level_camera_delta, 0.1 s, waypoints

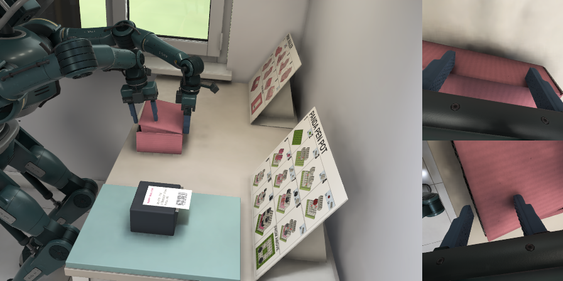R -172 655 1229, 19 98 1, 98 -19 0, 58. L -33 685 1274, -3 100 0, 0 0 -100, 100. Base. Camera 1534, 4 51 86, 100 -8 0

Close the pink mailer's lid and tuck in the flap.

R500516500500499524499 L500500500500499500500 B500500500
